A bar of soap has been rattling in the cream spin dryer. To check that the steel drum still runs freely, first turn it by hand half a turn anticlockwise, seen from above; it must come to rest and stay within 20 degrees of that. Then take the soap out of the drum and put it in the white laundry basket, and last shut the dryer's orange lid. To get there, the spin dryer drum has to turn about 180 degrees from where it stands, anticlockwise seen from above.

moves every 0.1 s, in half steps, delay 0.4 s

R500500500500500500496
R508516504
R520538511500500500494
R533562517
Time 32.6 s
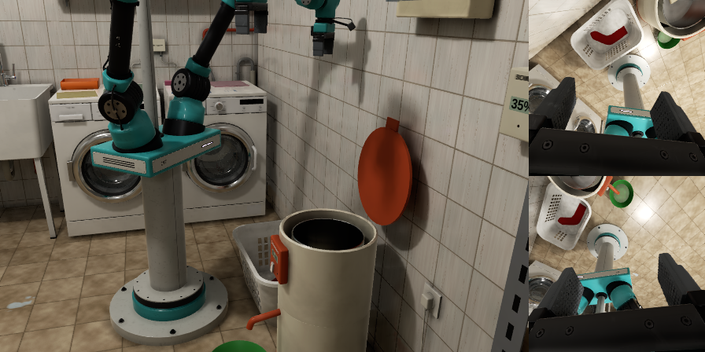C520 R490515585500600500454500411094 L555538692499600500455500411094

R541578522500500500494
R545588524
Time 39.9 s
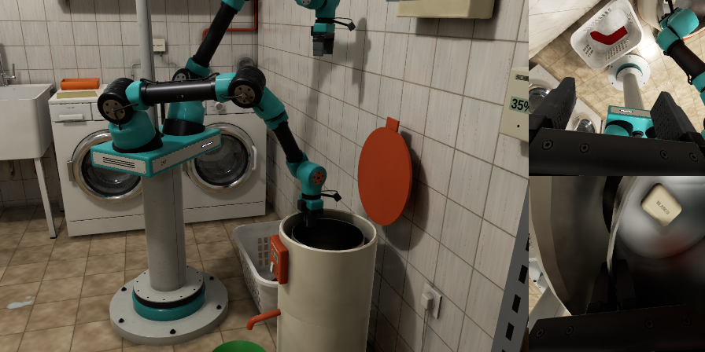C520 R541686628501600500545500411006 L555538692499600500455500411094

R469500479500456502500
R471500477500456502500
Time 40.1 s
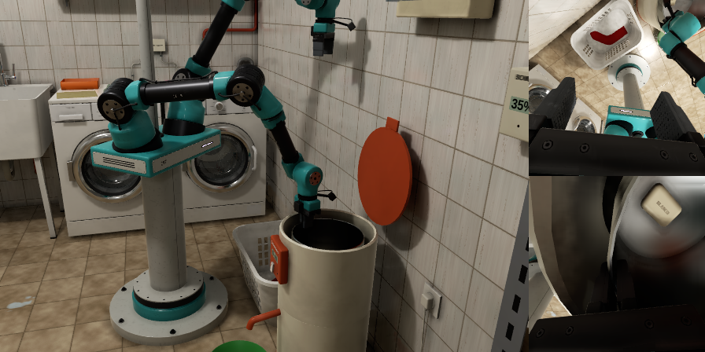C520 R538686625501600500557500418006 L555538692499600500455500411094

R473500475500456502500
R475500473500456500500
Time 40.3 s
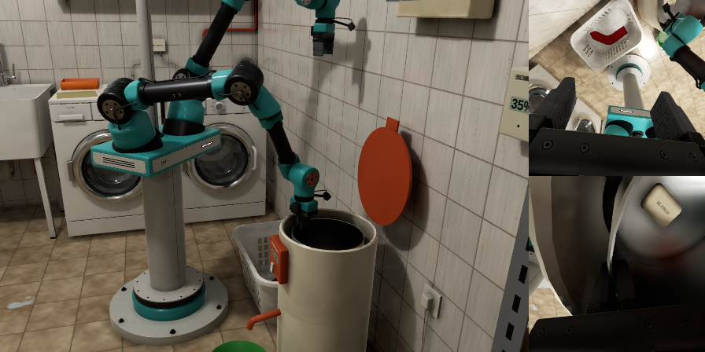C520 R535686622500600500568500427006 L555538692499600500455500411094

R477500473500456500500
R479500471500456500500
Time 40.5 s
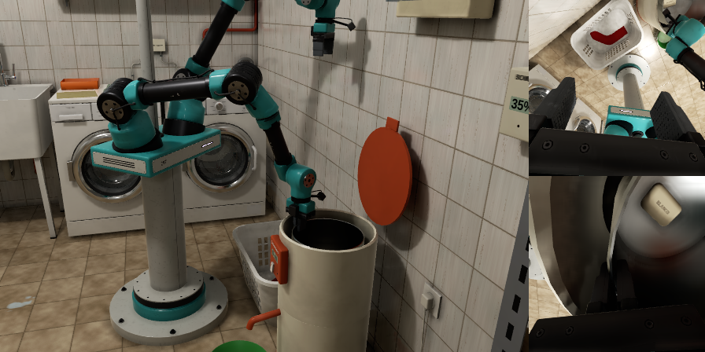C520 R532686619500600500578500437006 L555538692499600500455500411094

R483500469500458500500
R485500467498458500500
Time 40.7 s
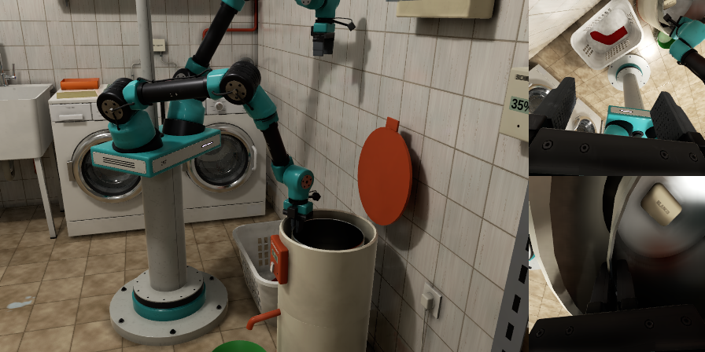C520 R530686616500600500586500449006 L555538692499600500455500411094

R487500468498456500500
R489500466500456500500
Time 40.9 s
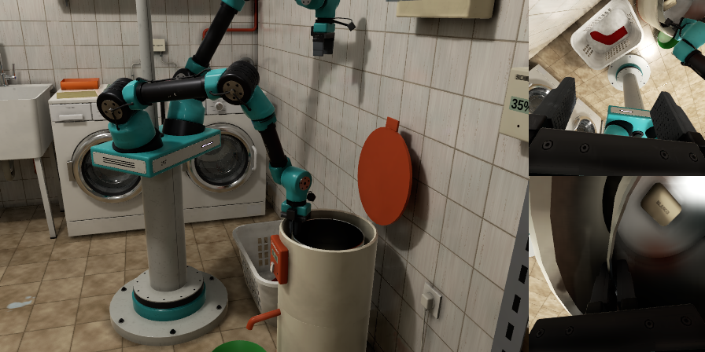C520 R528686612500600500592500461006 L555538692499600500455500411094

R491500464500456500500
R495500464500456500500
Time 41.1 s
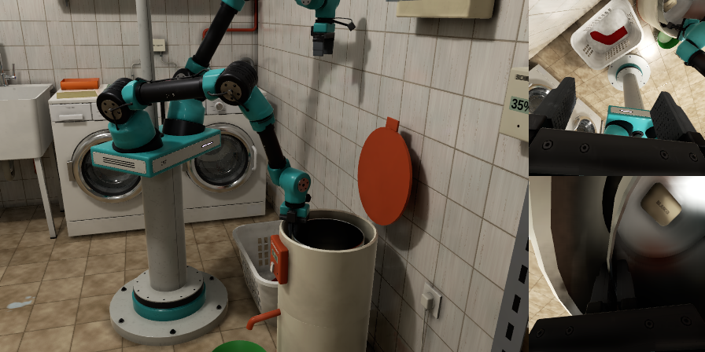C520 R527686609500600500596500471006 L555538692499600500455500411094

R497500466498456500500
R499500464498456500500
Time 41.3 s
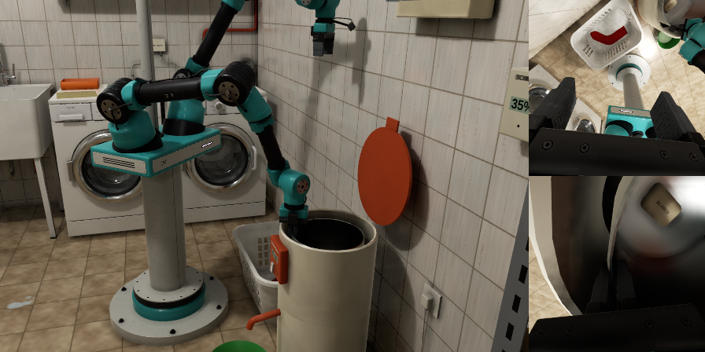C520 R526686604500600500599500488006 L555538692499600500455500411094

R501500464500458500500
R505500464500456500500
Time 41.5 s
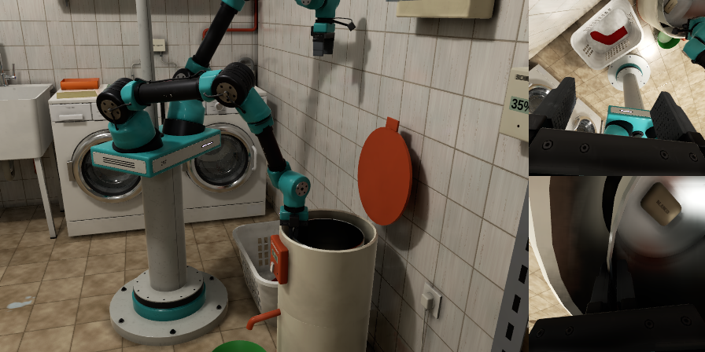C520 R526686599500600500600500503006 L555538692500600500455500411094

R507500466500456500500
R509500466498456500500
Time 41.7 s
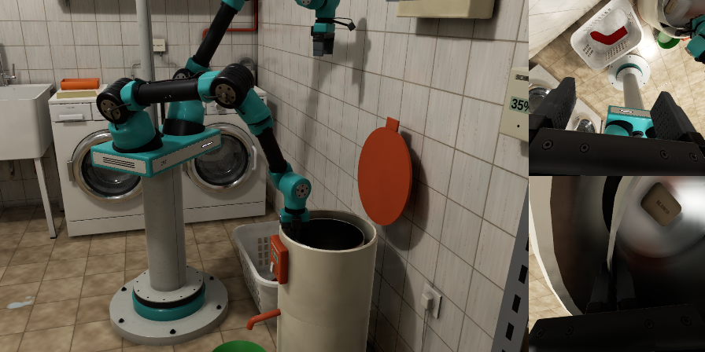C520 R526686595500600500599500517006 L555538692500600500455500411094

R513500466498456500500
R515500467498456500504
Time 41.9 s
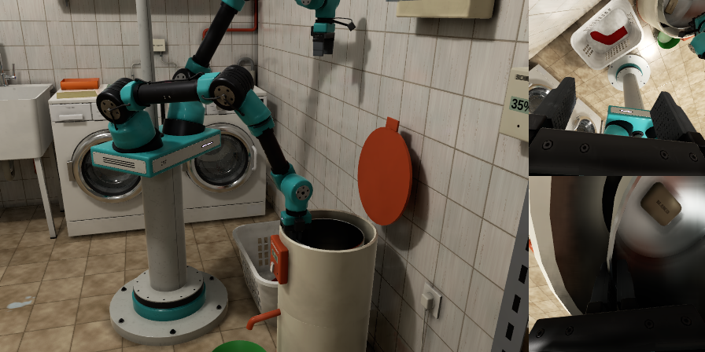C520 R528686591500600500595500530006 L555538692500600500455500411094

R517500467500458500500
R521500469500458500500
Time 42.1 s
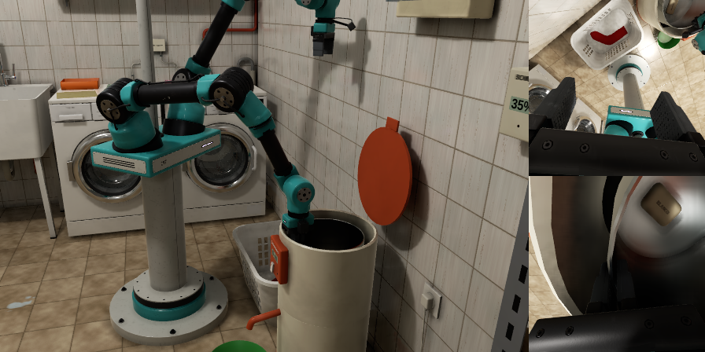C520 R529686588500600500590500544006 L555538692500600500455500411094

R521500471498456498500
R523500475498458498500
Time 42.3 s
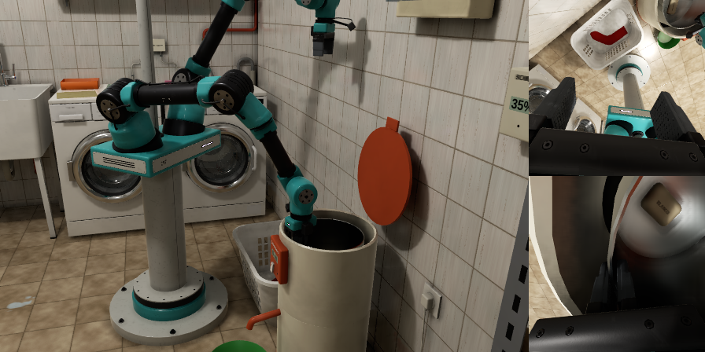C520 R531686585500600500585500553006 L555538692500600500455500411094

R523500475500460500500
R523500479500464500500
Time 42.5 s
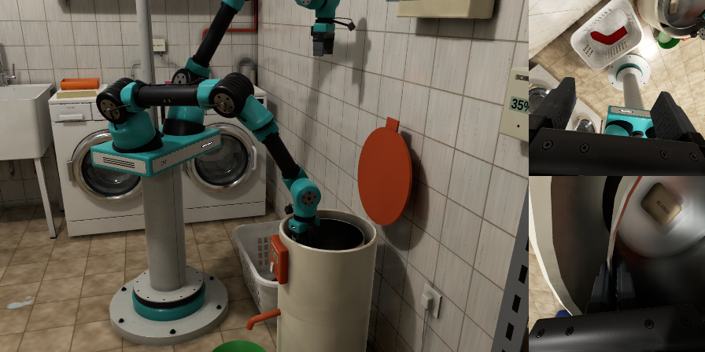C520 R534686581499600500574500567006 L555538692500600500455500411094

R519500485500470500500
R515500487500474500500
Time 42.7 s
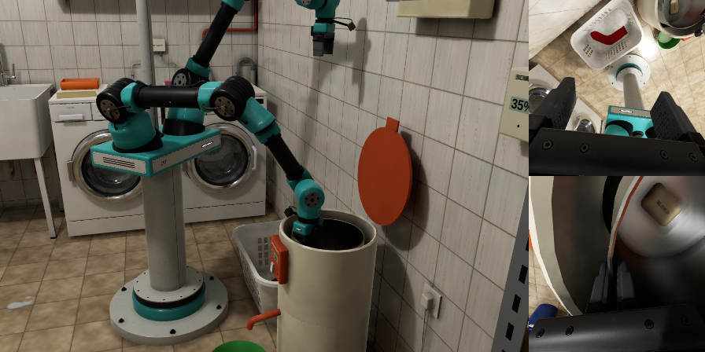C520 R537686578500600500564500577006 L555538692500600500455500411094

R510500490500478498500
R502500494
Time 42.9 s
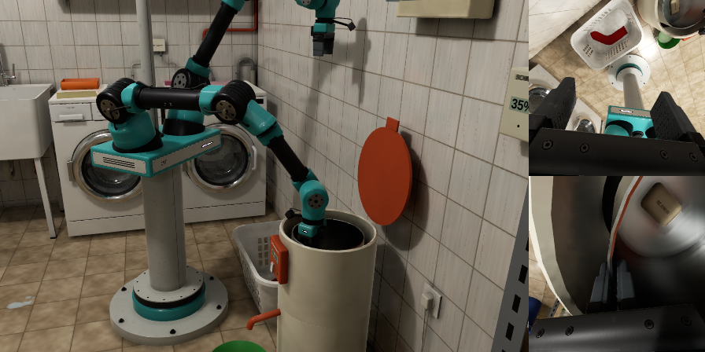C520 R540686576500600500554500584006 L555538692500600500455500411094

R498500496
R498500496
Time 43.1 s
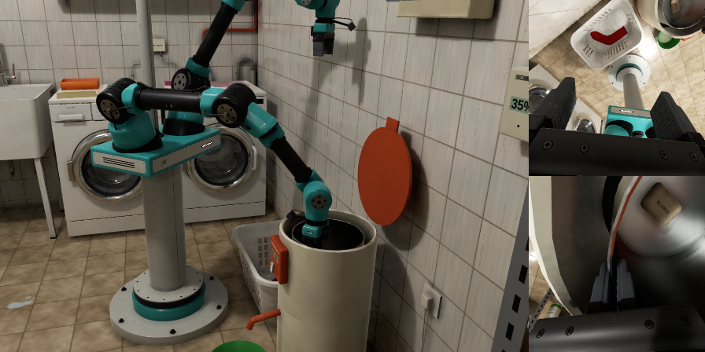C520 R542686575499600500548500588006 L555538692500600500455500411094

hold
R496500496500492500500
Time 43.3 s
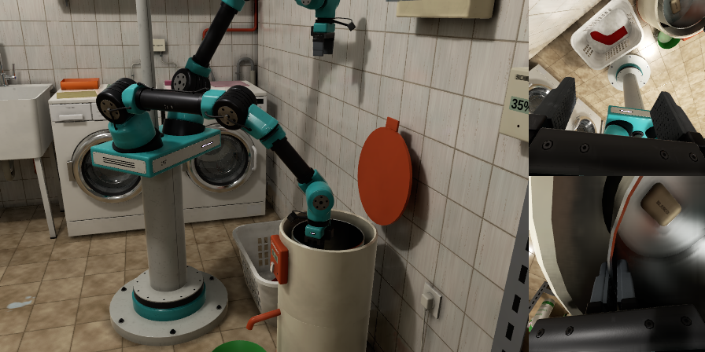C520 R543686574500600500545500589006 L555538692500600500455500411094

R496500498500494500517
hold
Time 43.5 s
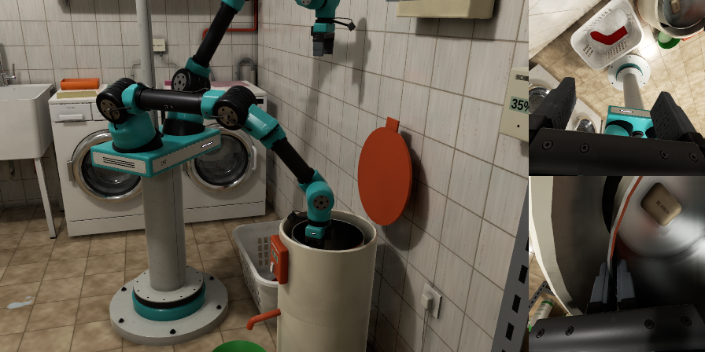C520 R543686574500600500545500590006 L555538692500600500455500411094

R498500498
hold
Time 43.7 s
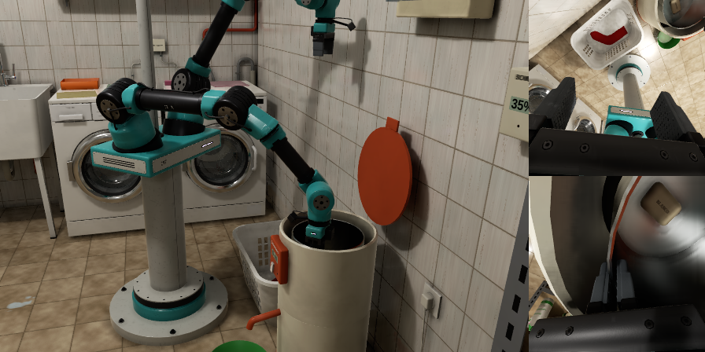C520 R544686574500600500544500590006 L555538692499600500455500411094

R500500500
R500482500
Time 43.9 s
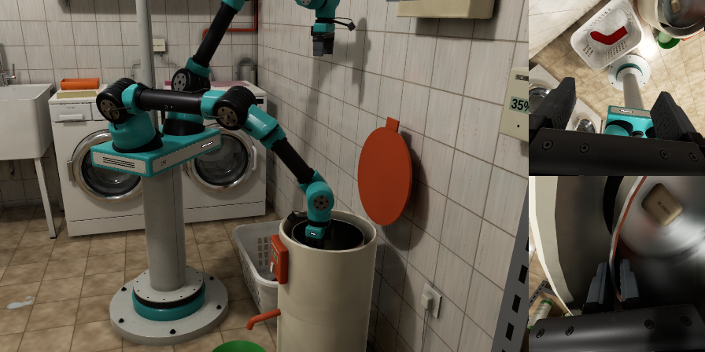C520 R543686574500600500543500590021 L555538692500600500454500411094

R500454500
R504432500500506498500
